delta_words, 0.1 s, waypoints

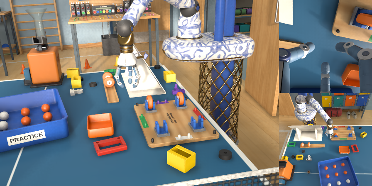R -70 448 1238, 0 100 0, -13 0 -99, 46, tips 0 -32 147, 26 15 147, -27 15 147. Base. Camera 566, -2 37 93, 100 5 0

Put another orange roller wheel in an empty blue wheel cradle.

R left 60 away 60 cw 17 close 1t500501500i500500500m500500500 B500500500
